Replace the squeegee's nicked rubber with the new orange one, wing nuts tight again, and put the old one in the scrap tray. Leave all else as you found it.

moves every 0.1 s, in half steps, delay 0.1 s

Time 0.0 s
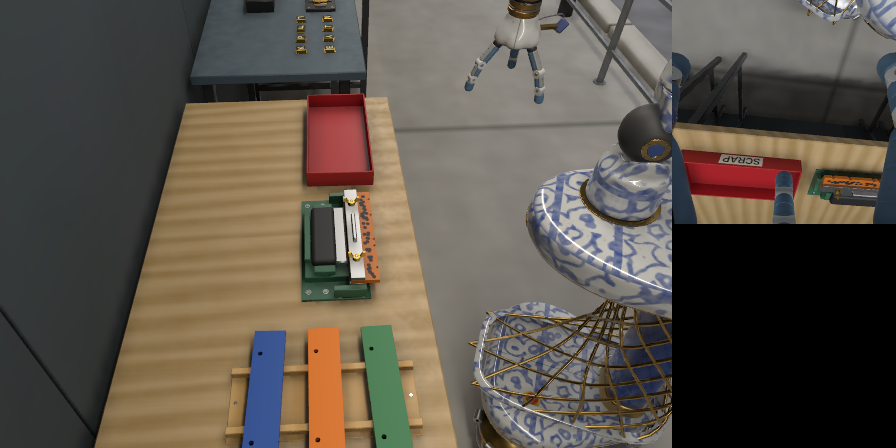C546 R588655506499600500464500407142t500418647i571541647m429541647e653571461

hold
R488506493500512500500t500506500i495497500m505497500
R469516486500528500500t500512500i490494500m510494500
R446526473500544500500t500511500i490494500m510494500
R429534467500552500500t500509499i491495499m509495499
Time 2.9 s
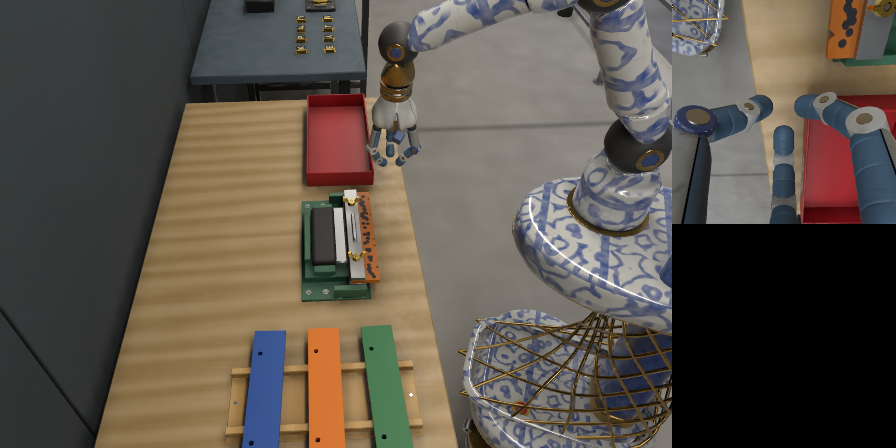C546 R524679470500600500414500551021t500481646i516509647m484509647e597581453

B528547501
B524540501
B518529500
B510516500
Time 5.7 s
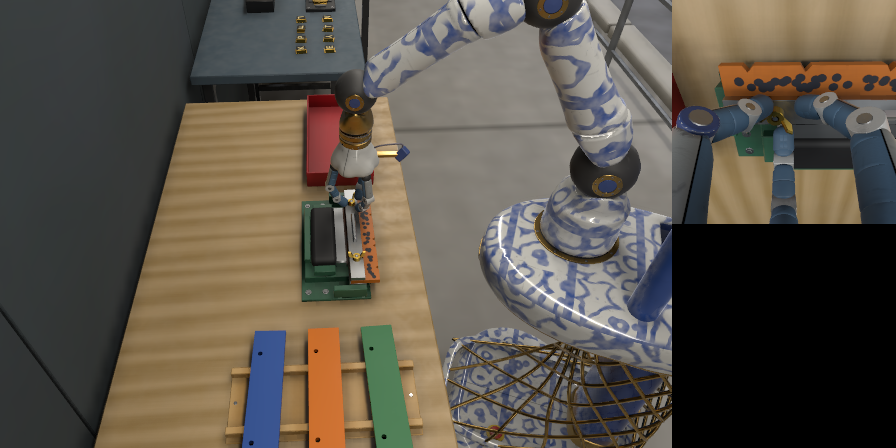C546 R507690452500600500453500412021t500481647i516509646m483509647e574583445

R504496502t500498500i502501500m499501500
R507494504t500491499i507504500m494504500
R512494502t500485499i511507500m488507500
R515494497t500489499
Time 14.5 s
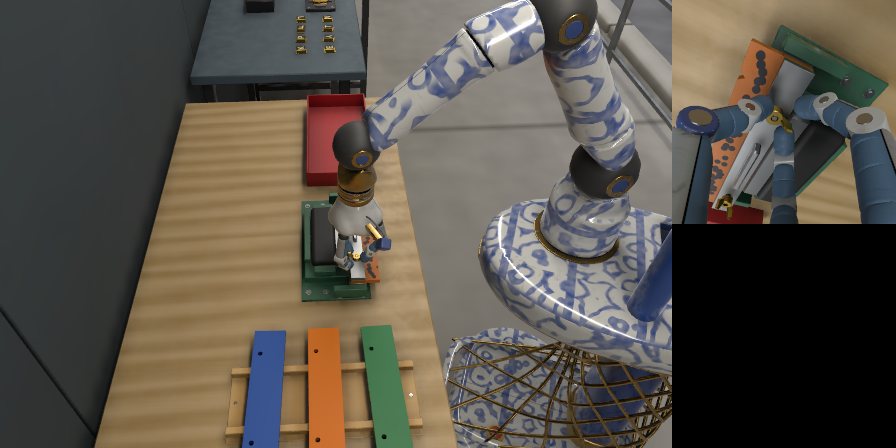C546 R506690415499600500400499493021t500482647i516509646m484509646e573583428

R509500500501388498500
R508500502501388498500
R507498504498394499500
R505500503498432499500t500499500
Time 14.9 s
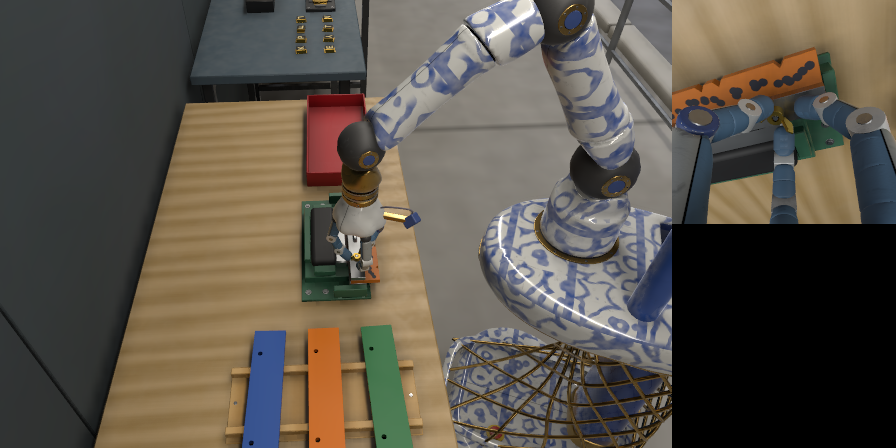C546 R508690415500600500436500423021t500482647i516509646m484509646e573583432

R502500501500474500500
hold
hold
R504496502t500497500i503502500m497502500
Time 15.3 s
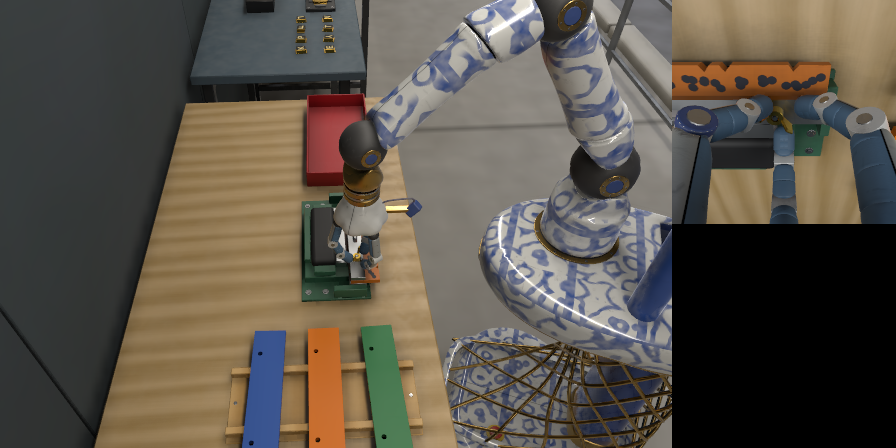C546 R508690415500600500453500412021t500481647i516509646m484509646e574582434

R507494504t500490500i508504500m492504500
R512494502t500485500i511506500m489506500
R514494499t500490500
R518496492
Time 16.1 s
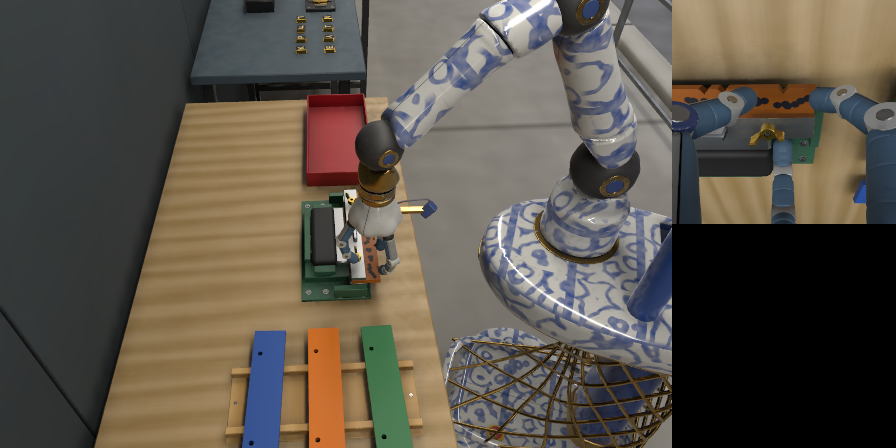C546 R515689413499600500452500412049t500468647i527515646m471516647e579580433

R530498532m503499499
R508500545
R485500544
R466500529m500497500
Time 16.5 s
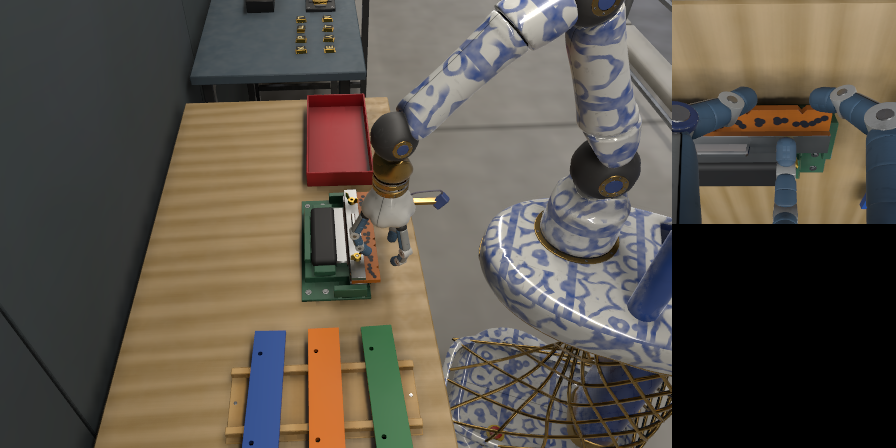C546 R520689419499600500453500412047t500468647i527515646m474517646e584578435

R455500512
R457500486m497499501e467516489
R468500467
R491498454m497502501
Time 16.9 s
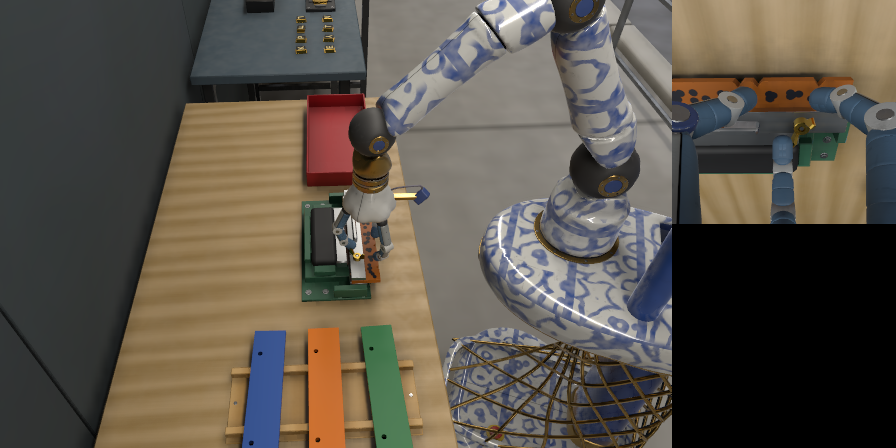C546 R511688420500600500452500412046t500468647i527515646m474513646e578580435

R512498457
R532498470m499503501
R543500487m500503500
R543500512m502502500
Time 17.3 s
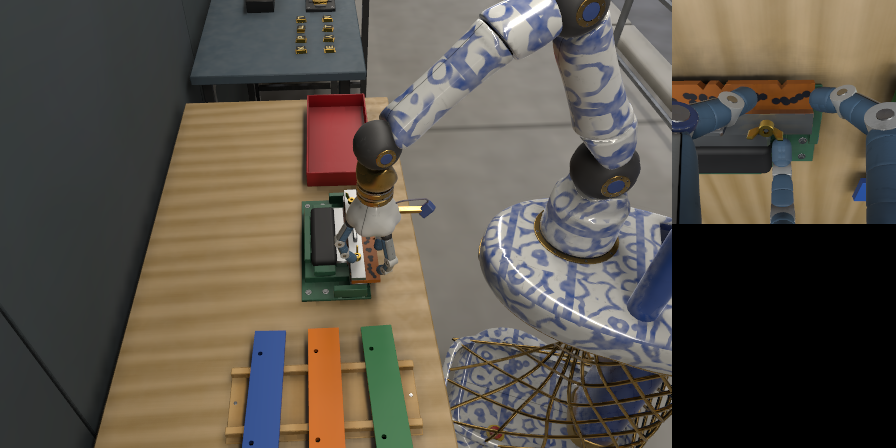C546 R515688412500600500452500412049t500468647i527515646m470516647e578580432

R533498531
R513498543m503499499
R491500545m503497499
R469500533
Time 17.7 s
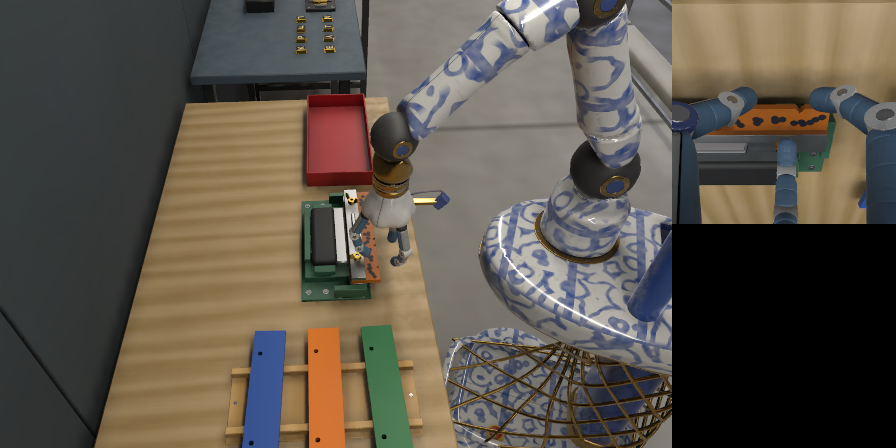C546 R520688418499600500453500412048t500468647i527515646m473519647e584577434

R456500515m499496500
R456500490
R466500470m497499501
R487500457m497501501
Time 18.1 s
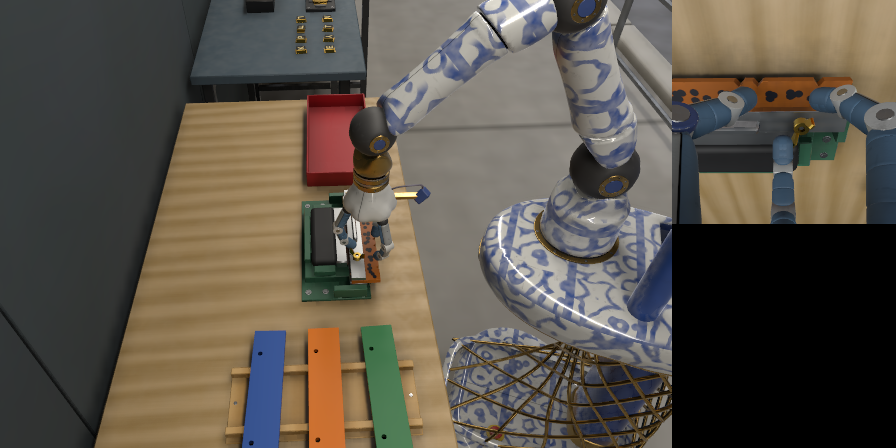C546 R511688420500600500452500412046t500468647i527515646m474513646e579580435

R509500455m498502501
R530498466m499503501
R544498485m500503500
R545500509m502503500
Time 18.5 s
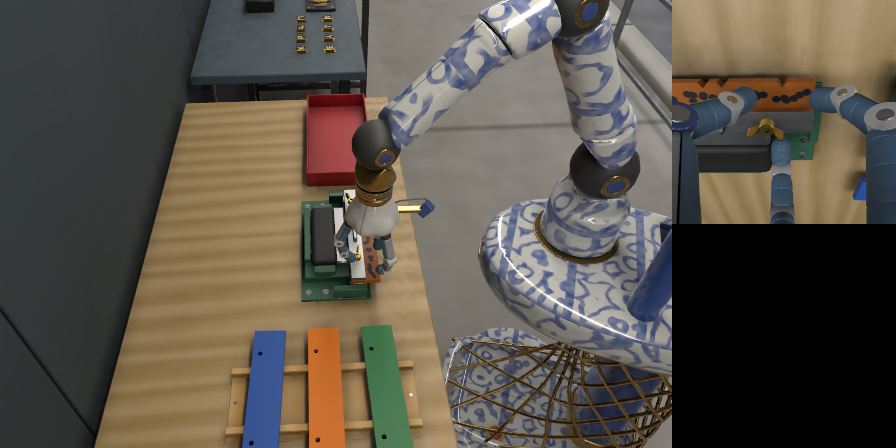C546 R514688412500600500452500412049t500468647i527515646m470515647e578580432

R537500529m503501499
R516498543
R493498546m503498499
R469500536m501497499
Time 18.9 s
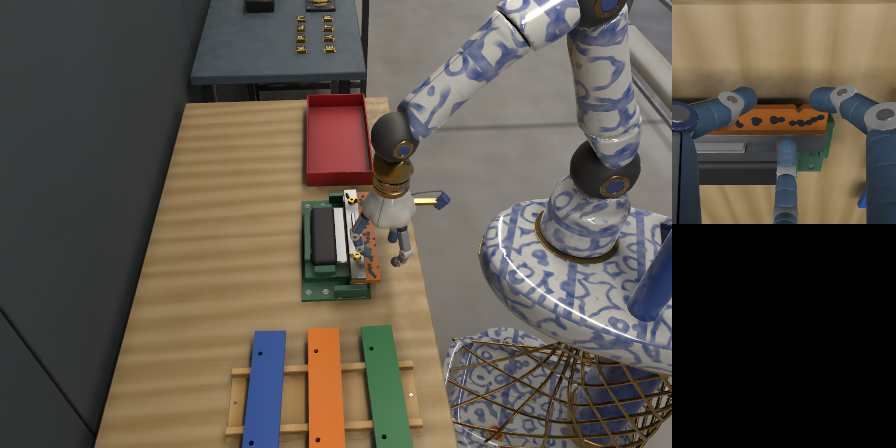C546 R520688418499600500453500412048t500468647i527515646m473519647e584577434

R457500517m499497500
R455500494
R465500472m497499501
R484500457m497501501
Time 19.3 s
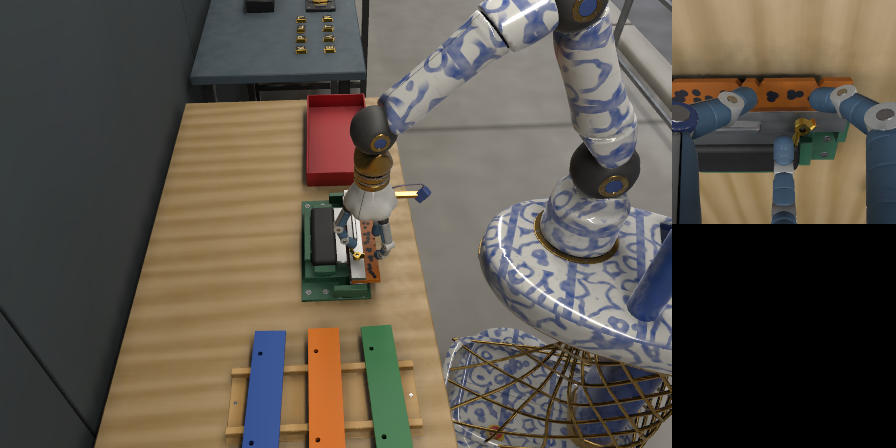C546 R512688420500600500453500412046t500468647i527515646m474514646e579580435

R504500454
R528498465
R543498480m500502500
R546498504m501502500
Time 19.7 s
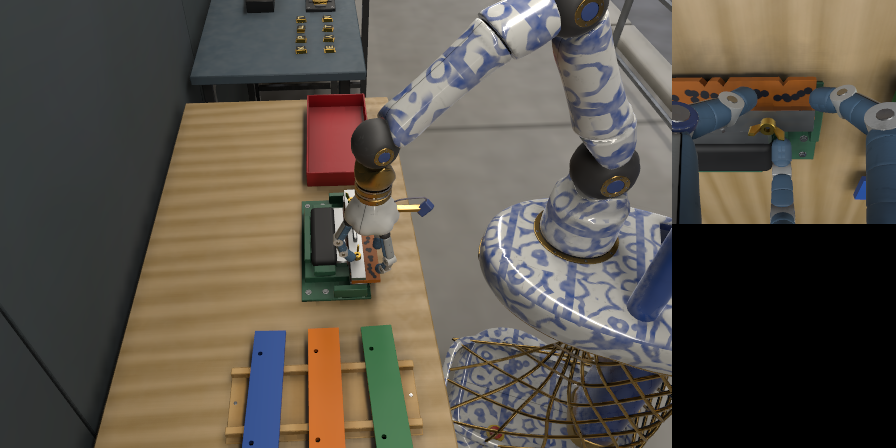C546 R514688412500600500452500412049t500468647i527515646m470515647e578580432

R538500527m502501500
R518500542m503500500
R498500546
R473498538m502497499
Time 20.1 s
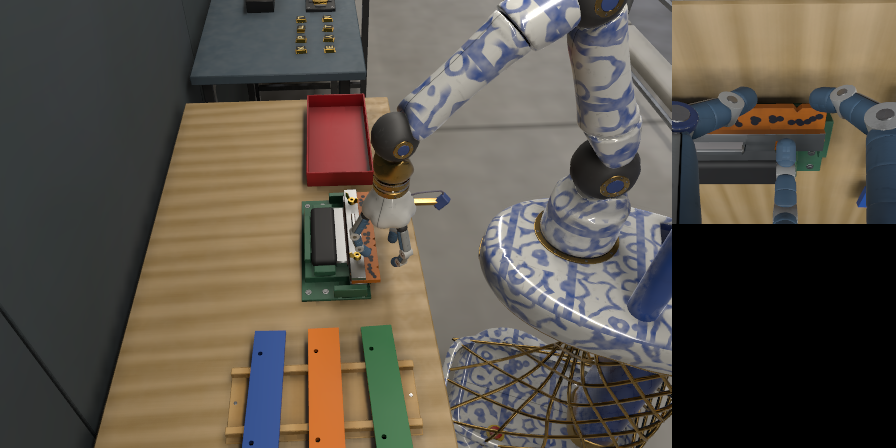C546 R520688418499600500453500412048t500468647i527515646m473519647e584577434

R459500521
R456500497m498497500
R461500475m496499501
R481500460
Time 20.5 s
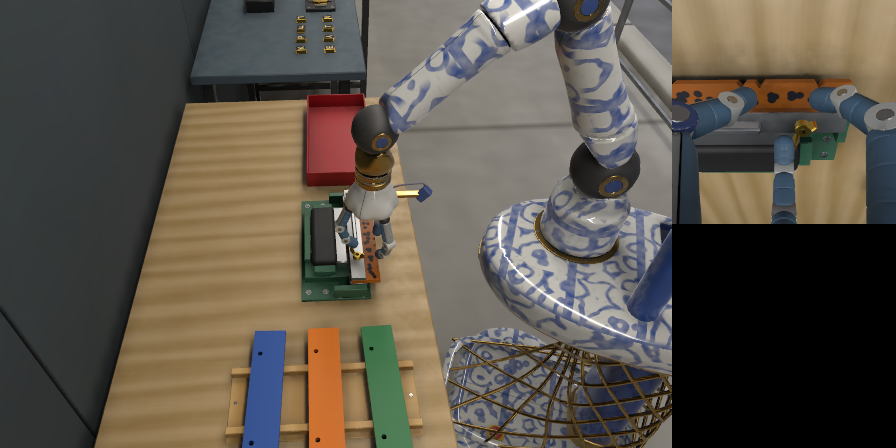C546 R512687420500600500453500412045t500468647i527515646m475514646e580579435

R501500455m497502501
R524500468
R535500485m500502500
R527500496m501501500
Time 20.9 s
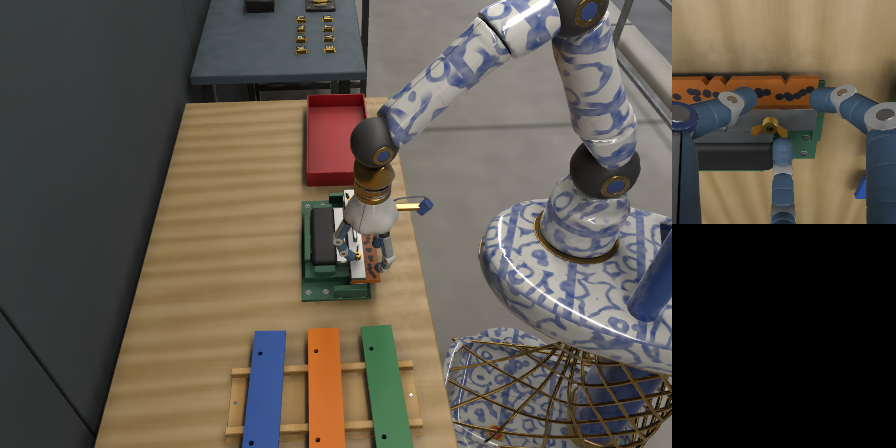C546 R514688413500600500452500412048t500468647i527515646m472515647e578580433

hold
hold
hold
R499484502500508500500t500503500i498499500m503499500
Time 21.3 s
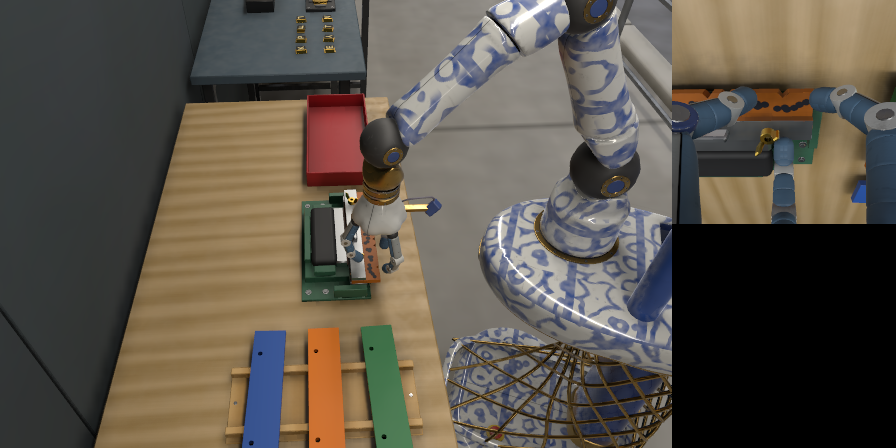C546 R516688413500600500452500412047t500468647i527515646m472516647e581579433

R494472503500520500500t500508500i493496500m507496500
R474472515500542500500t500504500i498499500m502499500
R451482528498564499500t500511496i485492494m515491494
R444492531497576501500t500502500i498499500m502499500
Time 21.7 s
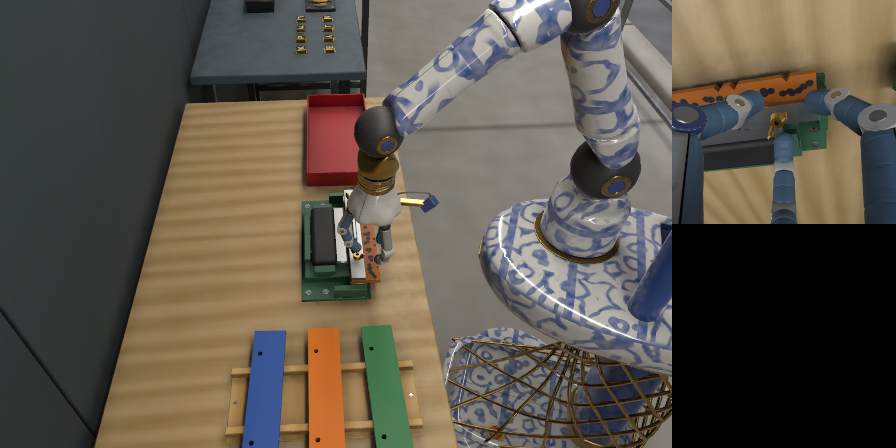C546 R512683415500600500435500424037t500473647i523513646m477514647e581579433

R457498525499576502500t500503501i498499501m503498501
R474498515502562501500t500501502i501500503m499500503
R487498507500542500500t500505498i494496497m507496497
R495500504499522502500t500521489i474485484m526485483
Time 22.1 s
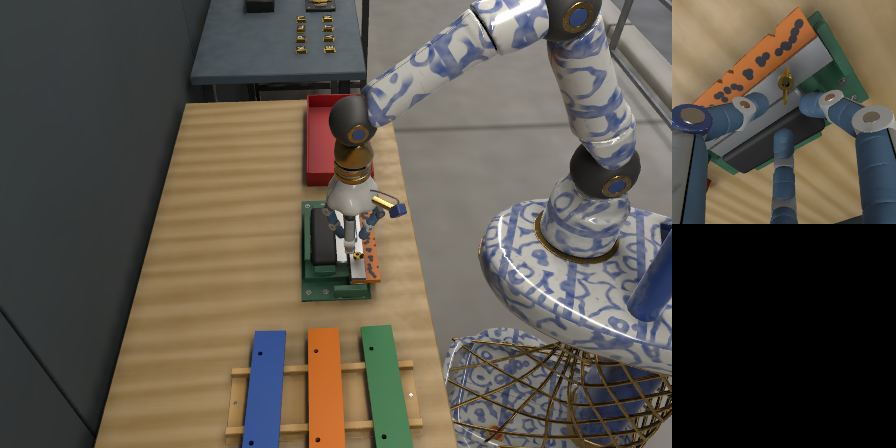C546 R504682419500600500407500463027t500478647i519511647m481511647e576581432

Rt500501500i500500501m499500500
Rt500495503i507504504m493504504
hold
hold
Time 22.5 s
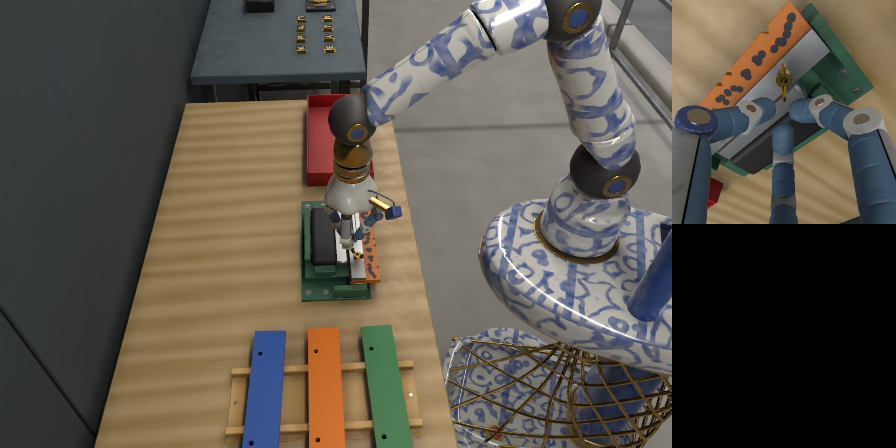C546 R504682420499600499405499469018t500482645i514508645m486508645e576581432

hold
hold
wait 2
R501518498501498498500
R501534498501496498500
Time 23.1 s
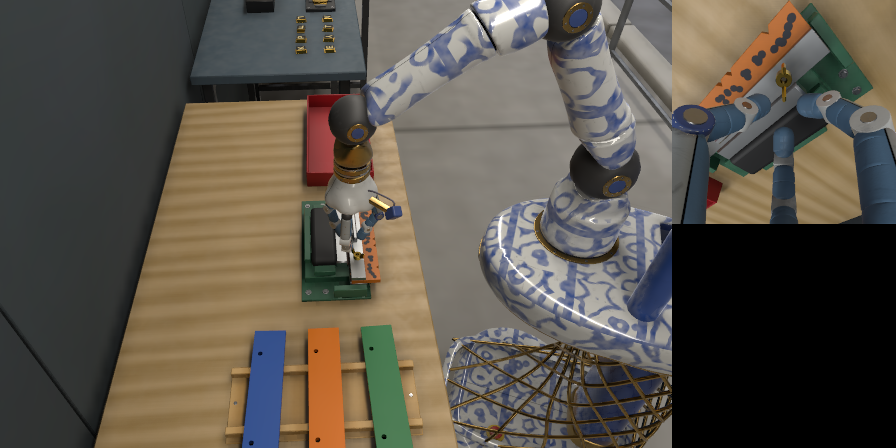C546 R504682420499600499405499469025t500479646i518510646m483510646e576581432

R501532498
R502520501
hold
R500504500
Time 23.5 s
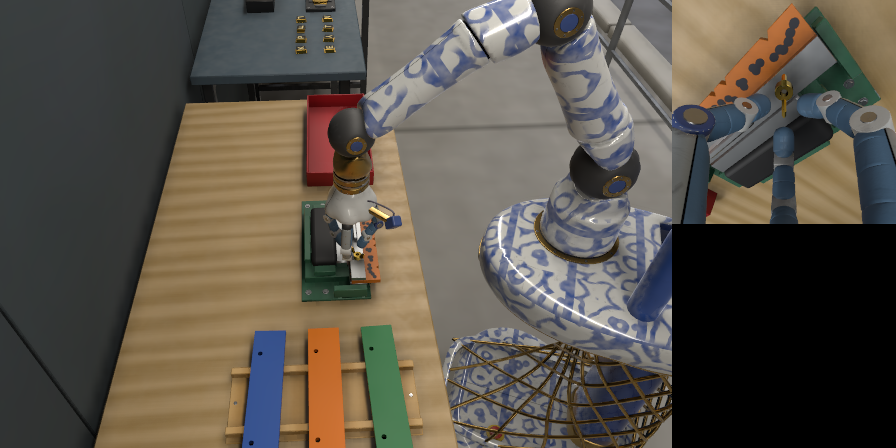C546 R504688419500600499405500467025t500479646i518510646m483510646e573583432

hold
hold
Rt500502500i498499500m502499500
Rt500505500i496498500m504498500
hold
